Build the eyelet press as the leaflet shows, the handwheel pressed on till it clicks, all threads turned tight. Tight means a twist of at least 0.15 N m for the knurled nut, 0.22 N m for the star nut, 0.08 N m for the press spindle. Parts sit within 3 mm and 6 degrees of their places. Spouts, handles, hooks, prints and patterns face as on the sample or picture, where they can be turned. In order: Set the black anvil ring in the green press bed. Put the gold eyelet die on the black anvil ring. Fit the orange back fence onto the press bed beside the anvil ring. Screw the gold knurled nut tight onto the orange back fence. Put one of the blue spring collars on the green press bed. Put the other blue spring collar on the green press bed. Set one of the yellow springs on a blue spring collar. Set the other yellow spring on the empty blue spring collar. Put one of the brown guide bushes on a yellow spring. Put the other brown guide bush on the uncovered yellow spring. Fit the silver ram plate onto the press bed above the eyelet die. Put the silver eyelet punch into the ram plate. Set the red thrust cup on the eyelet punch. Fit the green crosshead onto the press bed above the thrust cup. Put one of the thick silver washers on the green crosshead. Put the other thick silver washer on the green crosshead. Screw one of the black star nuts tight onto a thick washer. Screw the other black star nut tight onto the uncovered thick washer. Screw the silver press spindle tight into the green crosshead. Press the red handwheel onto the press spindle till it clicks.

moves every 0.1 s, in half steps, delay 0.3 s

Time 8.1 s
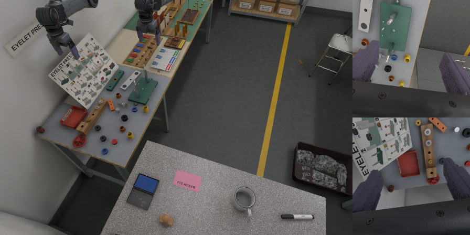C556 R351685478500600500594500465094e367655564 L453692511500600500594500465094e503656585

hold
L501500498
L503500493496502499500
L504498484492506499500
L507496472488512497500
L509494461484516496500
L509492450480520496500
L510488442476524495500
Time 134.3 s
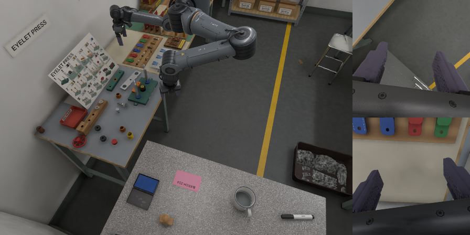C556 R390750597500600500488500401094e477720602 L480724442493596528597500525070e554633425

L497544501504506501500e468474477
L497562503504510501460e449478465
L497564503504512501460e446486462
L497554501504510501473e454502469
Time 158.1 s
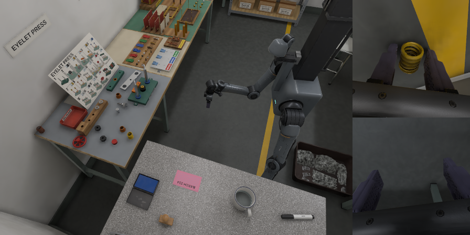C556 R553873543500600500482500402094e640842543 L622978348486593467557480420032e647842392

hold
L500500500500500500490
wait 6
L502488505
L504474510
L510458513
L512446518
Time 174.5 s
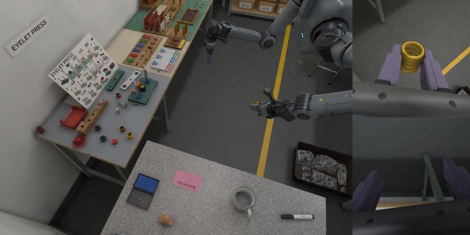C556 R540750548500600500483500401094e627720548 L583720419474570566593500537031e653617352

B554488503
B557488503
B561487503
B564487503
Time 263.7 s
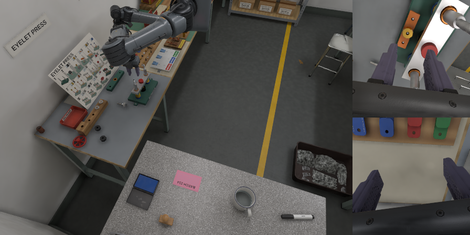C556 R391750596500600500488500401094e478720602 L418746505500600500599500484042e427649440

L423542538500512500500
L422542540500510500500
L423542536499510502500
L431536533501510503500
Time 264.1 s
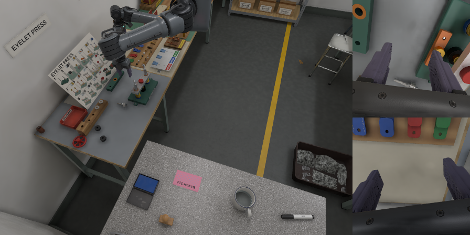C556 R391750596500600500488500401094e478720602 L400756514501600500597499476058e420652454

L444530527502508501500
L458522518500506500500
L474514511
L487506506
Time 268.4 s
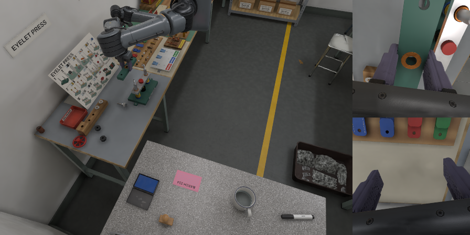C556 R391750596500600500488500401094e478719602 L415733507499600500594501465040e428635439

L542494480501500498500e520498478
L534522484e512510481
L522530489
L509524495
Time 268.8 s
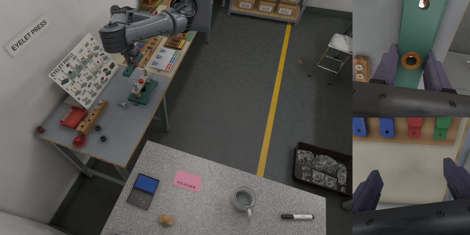C556 R391750596500600500488500401094e478720602 L427724501499600500594500465040e434630432

L501510498
L498498499
hold
hold
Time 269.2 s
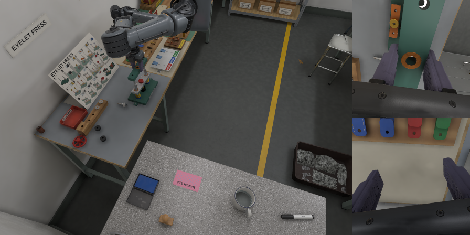C556 R391750596500600500488500401094e478720602 L431731499500600500594500465040e434633432

hold
L500498500
L500502500
L499504497
L498502499
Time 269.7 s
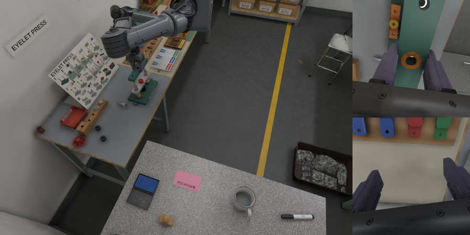C556 R391750596500600500488500401094e478719602 L431732499500600500594500465040e434634432

L498502499
L498502499
L498502499
L500500500
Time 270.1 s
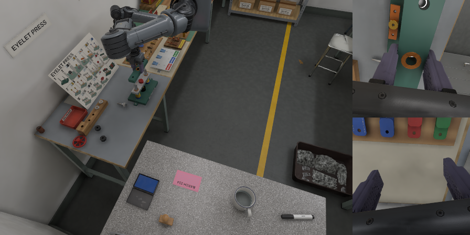C556 R391750596500600500488500401094e478720602 L431734499500600500594500465040e433635432

L500498500
L498496499
L498494499
hold
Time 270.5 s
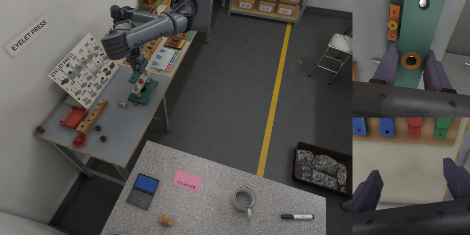C556 R391750596500600500488500401094e478720602 L431736499500600500594500465040e433636432

hold
L500506500
L498520499
L498526499500502500500
L498524499
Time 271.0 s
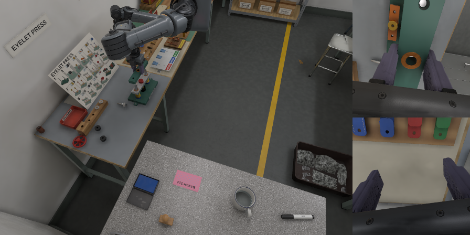C556 R391750596500600500488500401094e478719602 L431737499500600500594500465040e433637432

L500518500
L500508500
L498500499
hold
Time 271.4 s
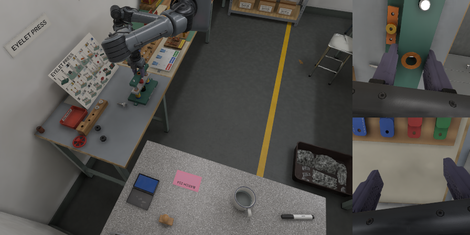C556 R391750596500600500488500401094e478720602 L431744499500600500593500464040e432641433

hold
hold
L498500499500500500510
hold
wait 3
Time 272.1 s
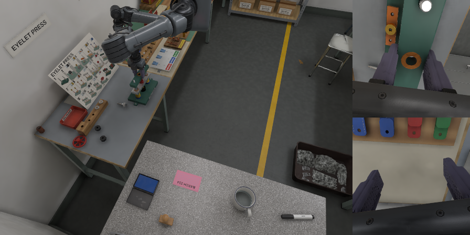C556 R391750596500600500488500401094e478719602 L431744499500600500593500464040e431641434

hold
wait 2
L502482501
L500462500
L495446496e510466491
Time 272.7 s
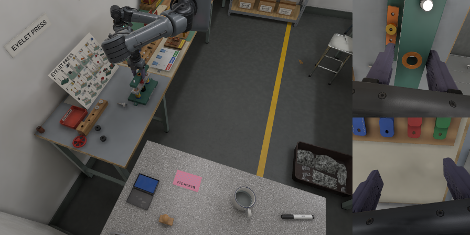C556 R391750596500600500488500401094e478720602 L431744499500600500593500464050e432641434

L488440491e516462487
L469452481e521468478
L451472472500500500496
L432492460
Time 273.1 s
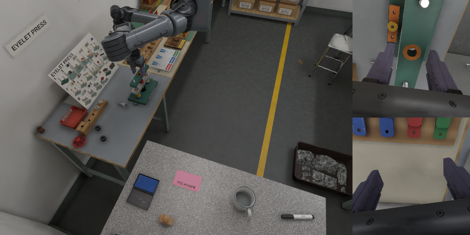C556 R391750596500600500488500401094e478720602 L430735498500600500593500464050e434635431

L420510453500498500500
L418526452500494500500
L421538454500492500500
L423544455499490502500
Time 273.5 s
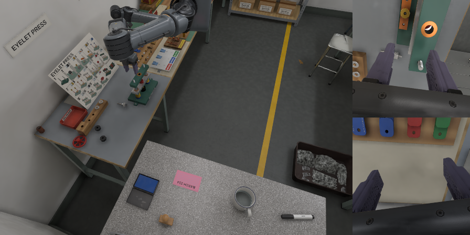C556 R391750596500600500488500401094e478720602 L418730491500600500594500465050e439633426

L423546455499488502500e487512512
L423546455499488502500
L423546456499488502500
L425548455500488500500
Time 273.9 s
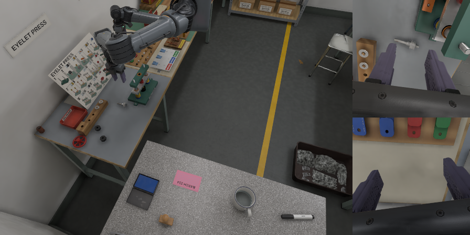C556 R391750596500600500488500401094e478720602 L400739481500600500596500471046e437637427

L423546455500488500500
L423546456499490502500
L426544458499490502500
L436540462499490502500
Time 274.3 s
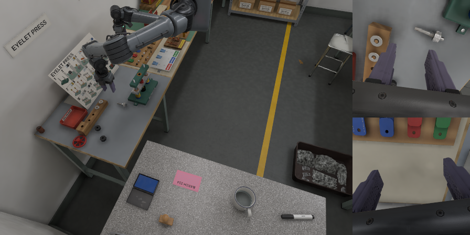C556 R391750596500600500488500401094e478720602 L383749470501600500598499480046e432642433

L445532470501492503500
L459524477500494500500
L474516485500496500500
L488506493
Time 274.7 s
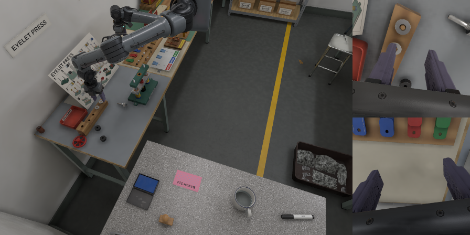C556 R391750596500600500488500401094e478720602 L368759461500600500599500488046e426649442

L497502497
hold
hold
L500510500
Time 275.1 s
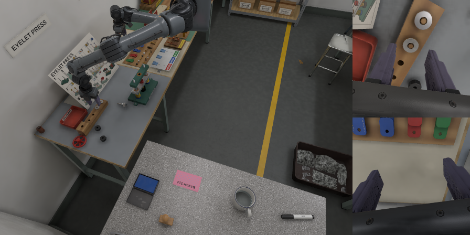C556 R391750596500600500488500401094e478720602 L363762459500600500599500490046e424651445

L498520499
L499530502
L499534502
L500530500
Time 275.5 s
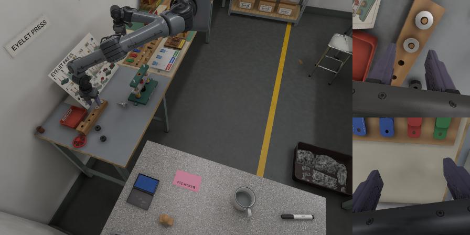C556 R391750596500600500488500401094e478720602 L363763458500600500599500490046e424653446

L500520500
L500510500
hold
hold
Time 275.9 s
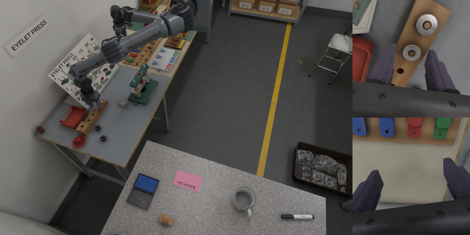C556 R391750596500600500488500401094e478720602 L363770459500600500599500490046e423657449

L500500500500500500473
hold
hold
hold
hold
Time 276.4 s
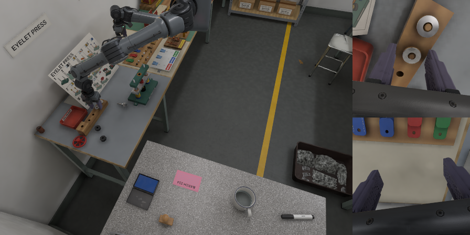C556 R391750596500600500488500401094e478720602 L362770459500600500599500490046e423657449

hold
hold
hold
L500480500500500500490
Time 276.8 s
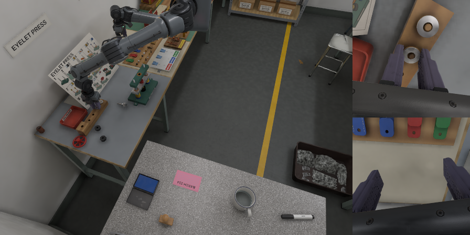C556 R391750596500600500488500401094e478720602 L363770459500600500599500490025e423657449

L506460502500498500500
L523448507500492500500
L547446517500484500500
L566444524500478500500
L577444528501476498500
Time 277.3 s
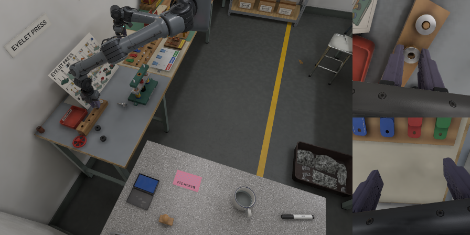C556 R391750596500600500488500401094e478720602 L364765459500600500600500491025e425652444

L580444532501474498500
Re498500499 L582444532500474500500e539470455
L582444532501474498500
L583444531501474498500
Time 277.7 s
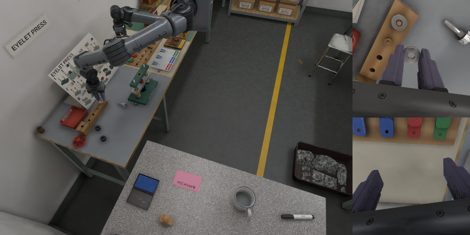C556 R391750596500600500488500401094e478720602 L379752465499600500600501508025e434644430

L583444531501474498500
L582444532501474498500
L580444532499480497500
L576446530499486497500
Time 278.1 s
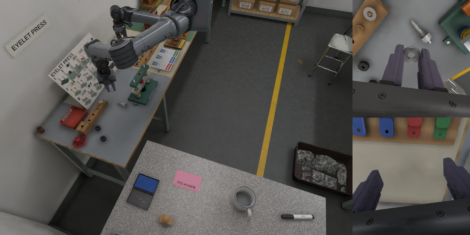C556 R391750596500600500488500401094e478720601 L397739472499600500596501528025e443639421

L569458527501492498500e514472493
L562474522e510472496
L550502520
L541530516
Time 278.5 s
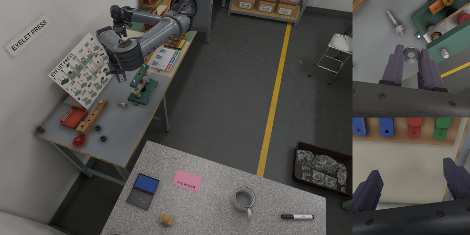C556 R391750596500600500488500401094e478719601 L414727478499600500591501541025e448635418

L526536510
L509530504
L502518501
L500506500
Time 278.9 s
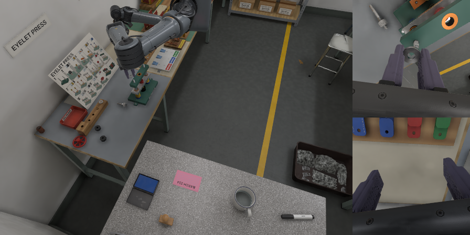C556 R391750596500600500488500401094e478720601 L424729482500600500591500541025e448636418

hold
hold
L500502500
L500506500
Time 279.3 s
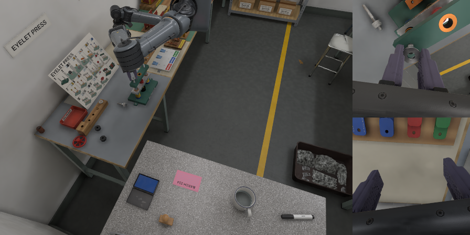C556 R391750596500600500488500401094e478720601 L425732482500600500591500541025e448637418

L500510500
L500510500
L500510500
L500512500
L500512500
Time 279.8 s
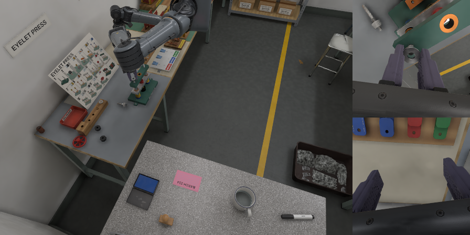C556 R391750596500600500488500401094e478720601 L425734482500600500591500541025e447638419

L500510500
L500510500
L500510500
L500510500
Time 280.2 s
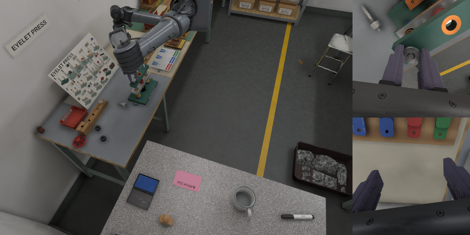C556 R391750596500600500488500401094e478720601 L425737482500600500591500541025e447639419

L500510500
L500510500
L500508500
hold
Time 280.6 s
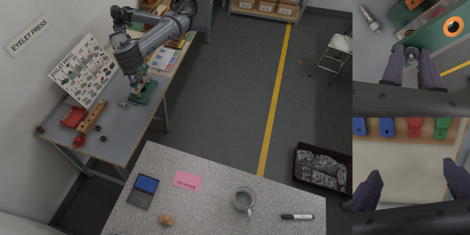C556 R391750596500600500488500401094e478720601 L425739482500600500591500541025e446640419

hold
L500502500500500500513
hold
hold
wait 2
